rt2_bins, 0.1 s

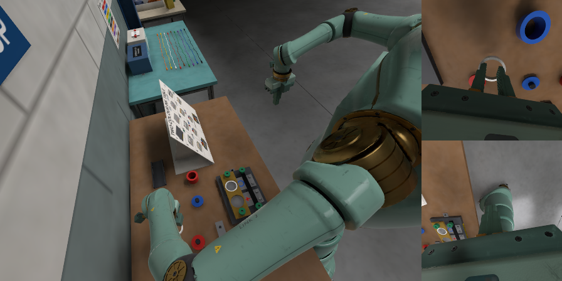R 375 -156 233, 0 0 -100, -35 -94 0, 0. L 356 482 73, 0 1 -100, 60 -80 0, 22. Base. Camera 56 500 806, 51 -41 -76, -71 -70 -10

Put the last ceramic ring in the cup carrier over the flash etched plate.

0 128 128 128 128 128 128 255 121 111 129 128 128 122 197 128 128 128
